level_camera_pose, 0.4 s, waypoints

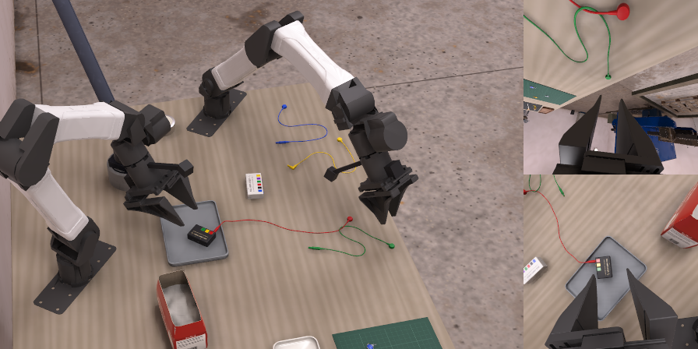R -151 1224 1266, 44 87 -22, -45 1 -89, 51. L 256 1244 1280, 44 79 -43, 71 -2 70, 30. Camera 1311, 0 66 75, 100 0 0
R462806566544587478455501411051 L564811570544579457571498570030

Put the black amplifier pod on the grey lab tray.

R458801559544587477455499411051 L559804575544579457571499570030
